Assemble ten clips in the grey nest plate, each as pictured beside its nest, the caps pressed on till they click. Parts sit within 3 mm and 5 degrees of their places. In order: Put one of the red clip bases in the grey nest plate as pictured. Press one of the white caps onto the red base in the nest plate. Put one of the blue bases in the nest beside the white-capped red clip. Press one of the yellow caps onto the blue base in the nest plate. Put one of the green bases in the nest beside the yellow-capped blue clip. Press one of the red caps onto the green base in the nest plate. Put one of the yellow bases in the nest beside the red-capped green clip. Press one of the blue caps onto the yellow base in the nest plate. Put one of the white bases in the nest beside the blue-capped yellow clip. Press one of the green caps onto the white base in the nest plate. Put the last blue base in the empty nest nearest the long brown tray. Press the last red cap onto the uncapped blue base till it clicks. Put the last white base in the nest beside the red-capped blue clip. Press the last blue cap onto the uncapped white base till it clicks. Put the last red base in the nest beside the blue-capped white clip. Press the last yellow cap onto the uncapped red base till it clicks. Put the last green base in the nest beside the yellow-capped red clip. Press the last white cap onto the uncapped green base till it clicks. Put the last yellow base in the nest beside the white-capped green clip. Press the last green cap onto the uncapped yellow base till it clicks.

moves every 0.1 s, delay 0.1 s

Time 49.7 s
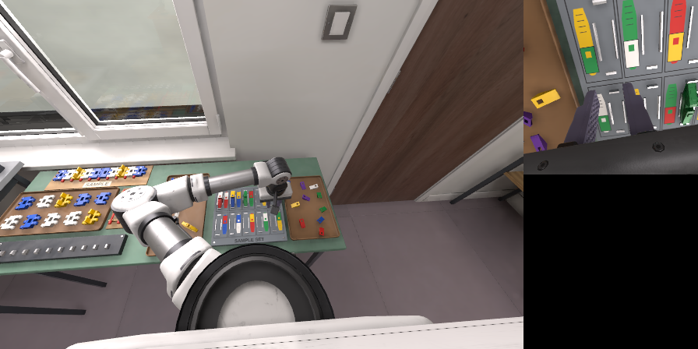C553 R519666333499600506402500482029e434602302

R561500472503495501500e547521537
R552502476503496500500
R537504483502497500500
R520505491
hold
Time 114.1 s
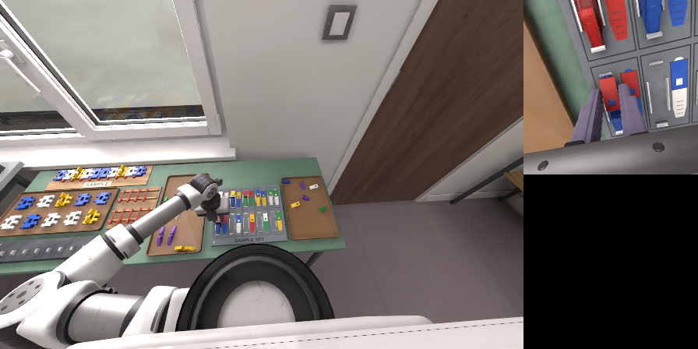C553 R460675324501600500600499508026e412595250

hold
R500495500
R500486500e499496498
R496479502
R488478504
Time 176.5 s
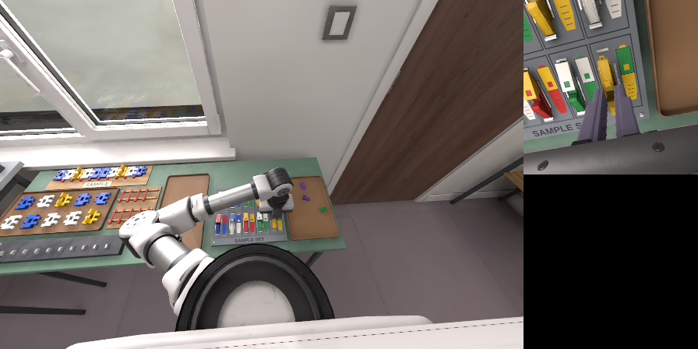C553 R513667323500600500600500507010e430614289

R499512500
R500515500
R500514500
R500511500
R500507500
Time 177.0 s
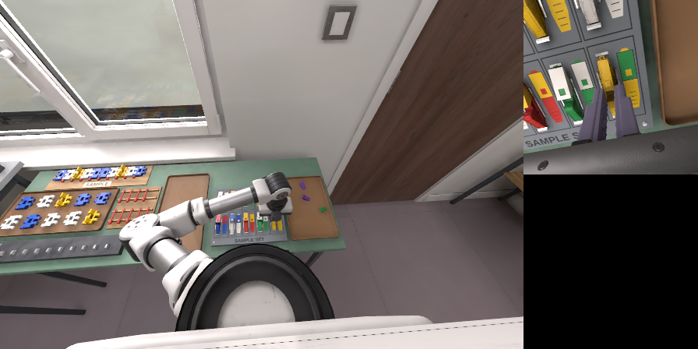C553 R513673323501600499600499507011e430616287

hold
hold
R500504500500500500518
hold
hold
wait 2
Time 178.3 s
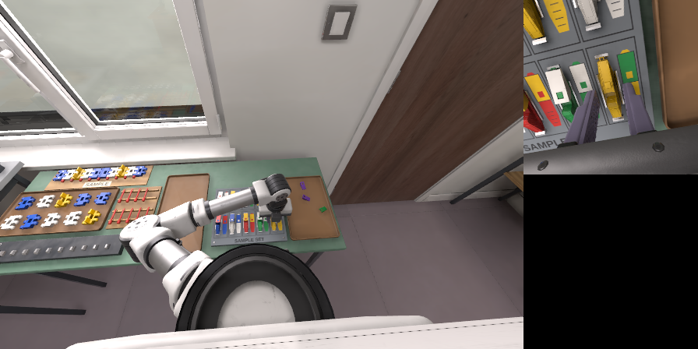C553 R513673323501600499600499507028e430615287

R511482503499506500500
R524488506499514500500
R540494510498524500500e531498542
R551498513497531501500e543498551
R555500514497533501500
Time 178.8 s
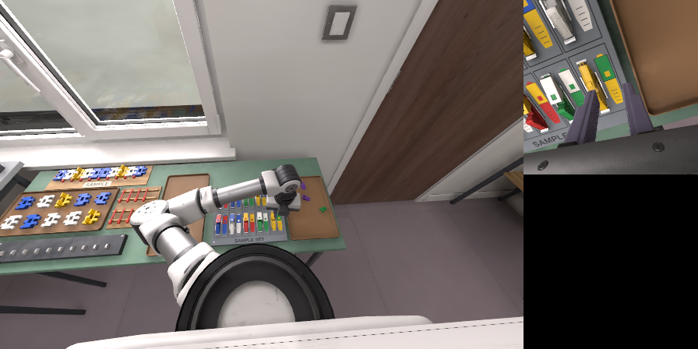C553 R525666326500600497599499483028e441613304

R554500514498533501500
R554500514498533501500
R554499514498533501500
R555499513498532502500e558490532
R547501511499528502500
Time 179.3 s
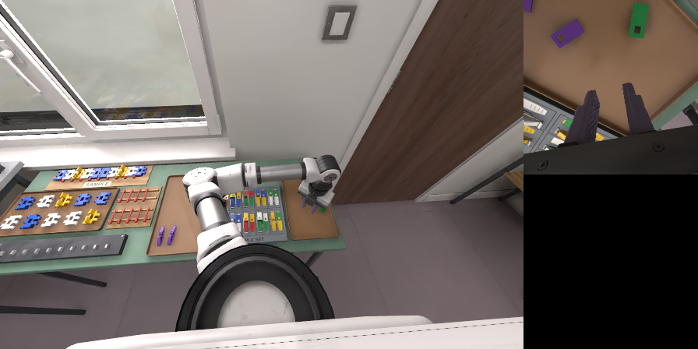C553 R552666333494600494573500431028e469607325

R533505508500520501500
R517506505500511500500
R506504502
hold
R500500501
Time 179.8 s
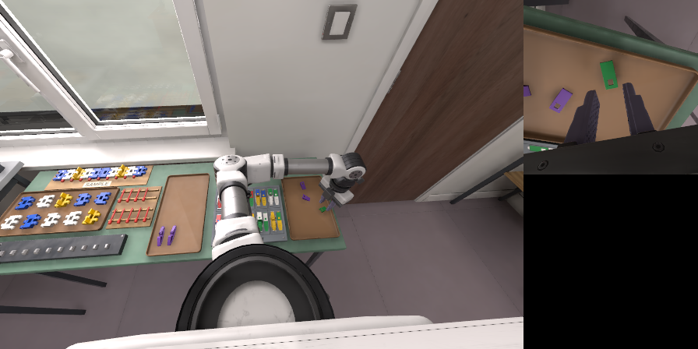C553 R564668336491599495553500415028e479606329

hold
R500501500
R499509500500501500500
R498518500
R499523500
R500522500
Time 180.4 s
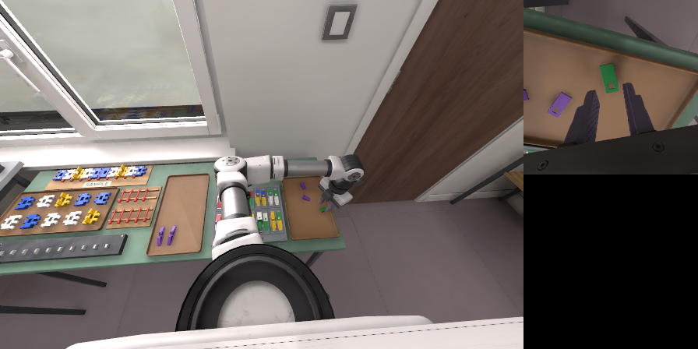C553 R563672336491599495553500415028e479608328

R500516500
R500509500
hold
hold
hold
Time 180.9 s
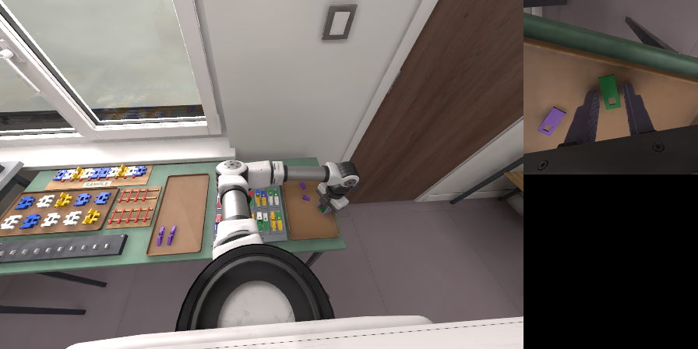C553 R563678336491599495553500415028e480610328

R500500500501500500472
hold
hold
hold
hold
hold
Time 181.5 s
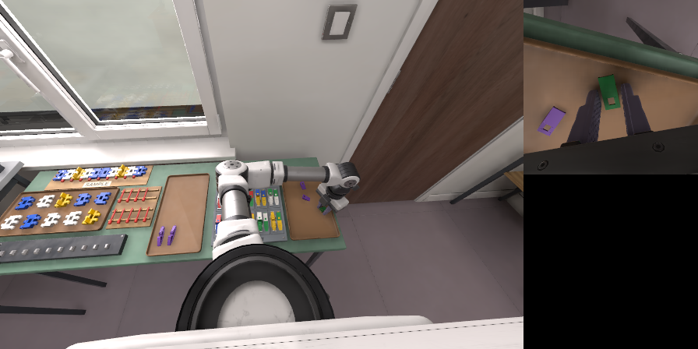C553 R563678336491600496553501415016e480610328

hold
hold
R500495500
R500485500
R496477500500498500500
R489474498500494499500
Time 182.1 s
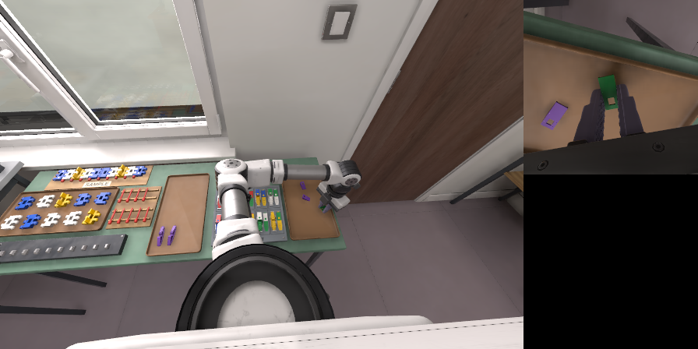C553 R563673336491600496553501415016e479607328

R476478496500486499500e472499492
R461484494501476498500e457506482
R450492492501469498500
R446498491502467498500
R445501491502467499500
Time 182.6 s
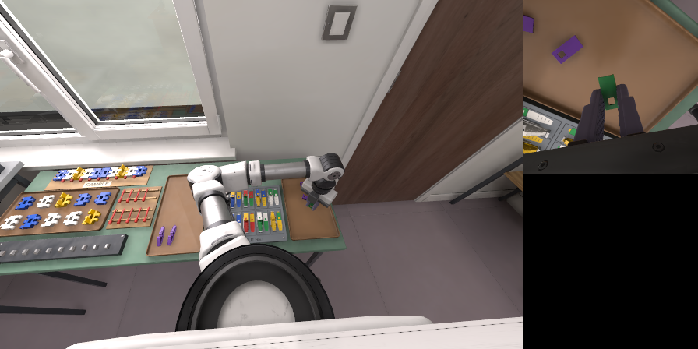C553 R544666333497600495583500444016e457610318

R446501491502467499500
R446502491502467499500e453510453
R446504491502467500500e456511449
R453507492502472500500
R467509494502480501500
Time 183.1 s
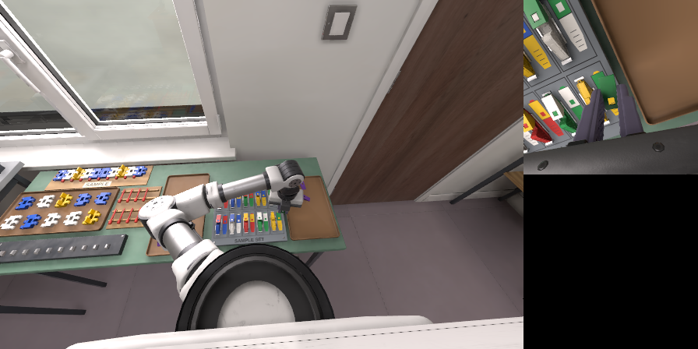C553 R517668328501600499600499497016e434614295

R482508496501489501500
R492505499
R498501500500499500500
hold
hold
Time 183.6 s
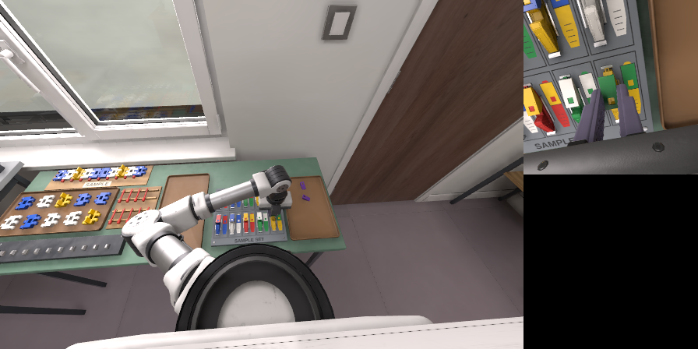C553 R513670327500600500600500507016e431615290

R500505500
R500510500501500499500
R500511500
R500509500
R500505500
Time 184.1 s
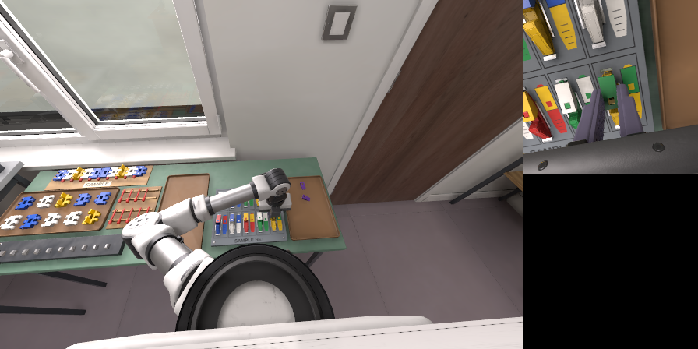C553 R513673327501600501600499507016e431616288

hold
hold
R500505500
R500511500
R500514500
R500514500
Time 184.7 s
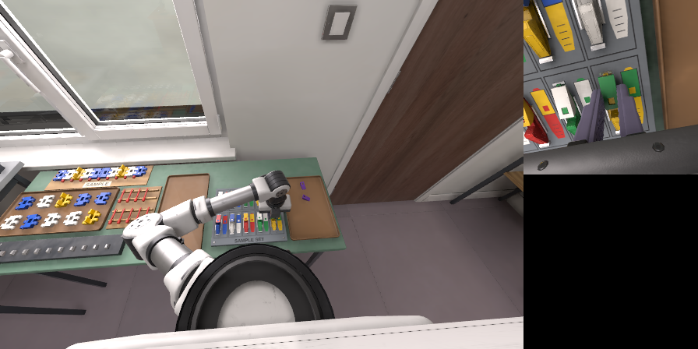C553 R513675328501600501600499507016e431617288

R500515500
R500514500
R500505500
R500497500
R500495500
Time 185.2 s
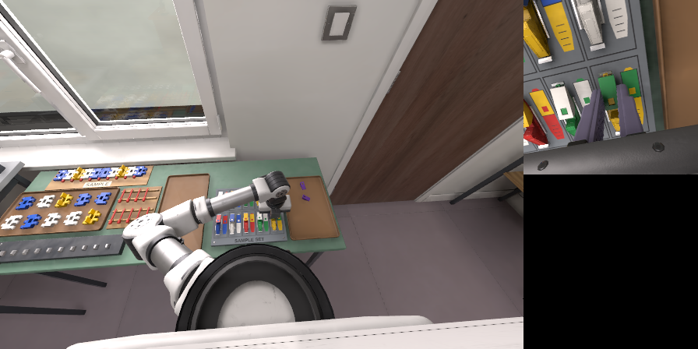C553 R513675327501600500600499507016e431616288

R500495500
hold
hold
hold
R500503500
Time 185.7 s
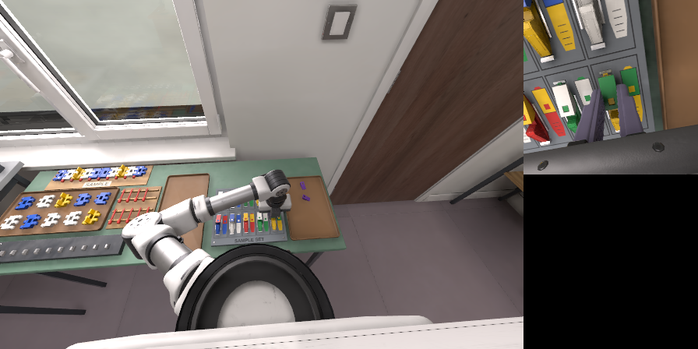C553 R513674327501600501600499507016e431616288

R500506500e501505497
R500506500
hold
hold
R500502500500500500532
hold
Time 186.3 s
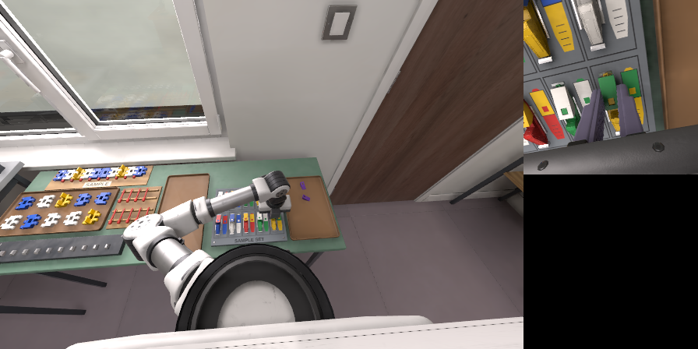C553 R513675327501600501600499507016e431617288

hold
hold
hold
hold
R500496500
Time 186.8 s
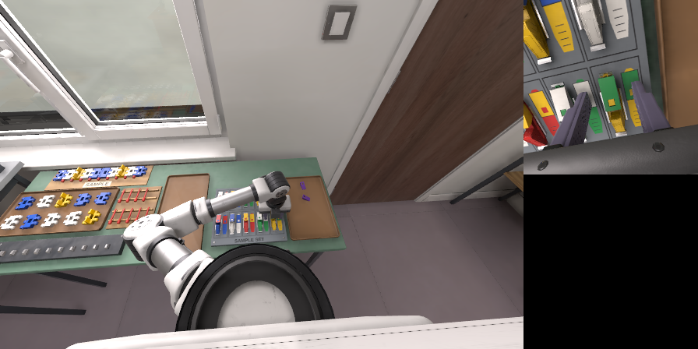C553 R513676327501600501600499507048e431617288

R500489500
R501478500
R501467500
R508458501e501478520
R522454502e510468537
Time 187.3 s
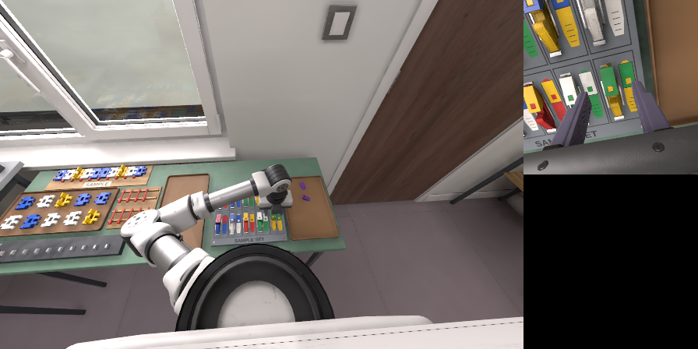C553 R514663327501600501600499507048e431612292

R535453503e517457549
R540453503e525461549
R536456502e526464541
R530463502500500499500e524464532
R521474502e514472520
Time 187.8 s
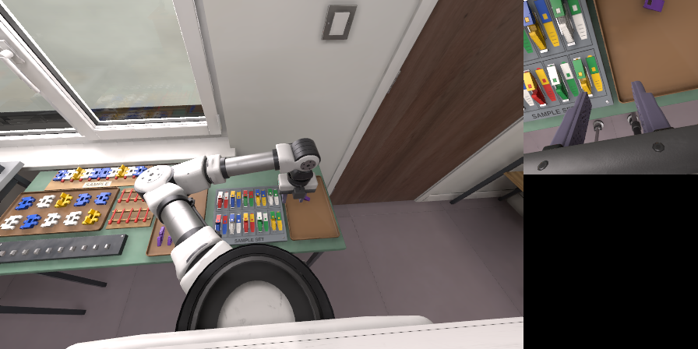C553 R530641329500600501600500507048e442592313

R510488501
hold
hold
hold
hold
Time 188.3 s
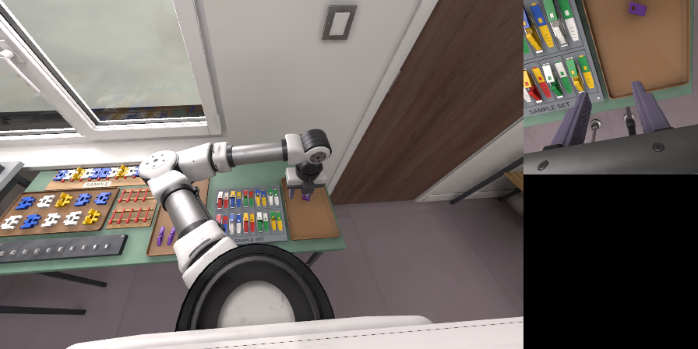C553 R533638329501600501600499507048e444589316

hold
hold
hold
hold
hold
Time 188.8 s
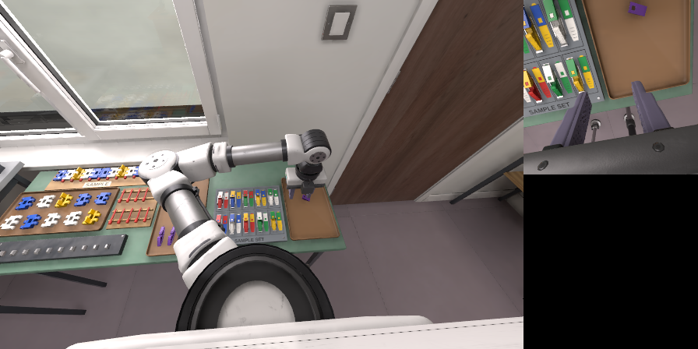C553 R533638329501600501600499507048e444589316

done
